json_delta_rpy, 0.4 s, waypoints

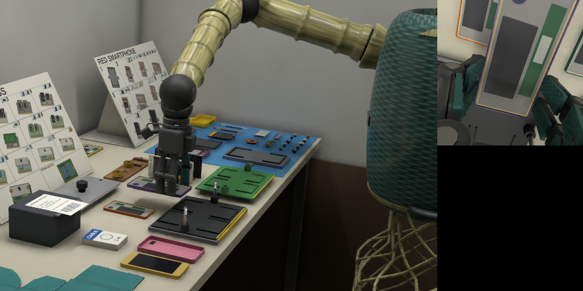R 667 214 868, 0 0 -100, -23 -97 0, 70. Base. Camera 373 1862 1494, 11 -95 -30, -99 -13 7

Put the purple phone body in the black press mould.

{"arm": {"position": {"x": -72.0, "y": 70.3, "z": 4.8}, "rotation": {"roll": 0.0, "pitch": 0.0, "yaw": 0.5}, "grip": 0.57}, "base": {"forward": 0.2, "left": 0.0, "turn_left": 0.0}}
